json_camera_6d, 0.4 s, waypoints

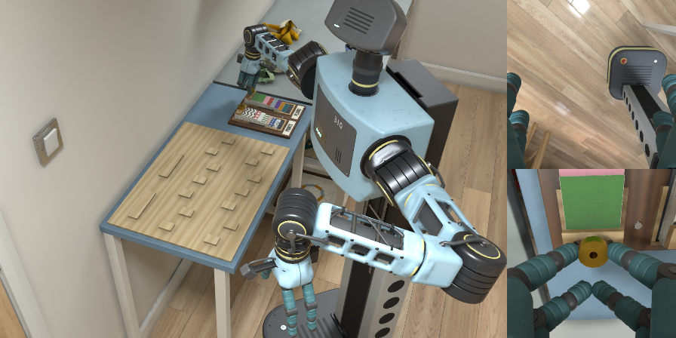R -22 -305 2151, -14 71 69, -37 61 -70, 20, tips 18 -17 131, 19 20 132, -19 8 128, -19 -7 128. L 63 237 1068, -1 74 67, -35 -63 69, 112, tips 19 66 131, 19 -66 131, -19 -66 131, -19 66 131. Base. Camera 1288, 2 -74 -67
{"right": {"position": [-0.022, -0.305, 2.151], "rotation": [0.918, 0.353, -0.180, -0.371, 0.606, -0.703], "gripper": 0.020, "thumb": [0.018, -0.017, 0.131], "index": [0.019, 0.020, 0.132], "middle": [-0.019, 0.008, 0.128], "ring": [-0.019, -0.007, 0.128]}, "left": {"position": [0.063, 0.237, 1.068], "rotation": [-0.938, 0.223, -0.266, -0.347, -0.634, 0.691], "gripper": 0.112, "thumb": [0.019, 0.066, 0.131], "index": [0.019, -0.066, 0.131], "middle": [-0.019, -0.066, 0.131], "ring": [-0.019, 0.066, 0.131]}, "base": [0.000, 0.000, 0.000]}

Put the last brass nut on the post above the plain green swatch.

{"right": {"position": [-0.022, -0.302, 2.154], "rotation": [0.918, 0.353, -0.180, -0.371, 0.606, -0.704], "gripper": 0.020, "thumb": [0.018, -0.018, 0.131], "index": [0.019, 0.021, 0.132], "middle": [-0.019, 0.009, 0.128], "ring": [-0.019, -0.008, 0.128]}, "left": {"position": [0.063, 0.237, 1.069], "rotation": [-0.938, 0.223, -0.267, -0.347, -0.634, 0.691], "gripper": 0.112, "thumb": [0.019, 0.066, 0.131], "index": [0.019, -0.066, 0.131], "middle": [-0.019, -0.066, 0.131], "ring": [-0.019, 0.066, 0.131]}, "base": [0.000, 0.000, 0.000]}
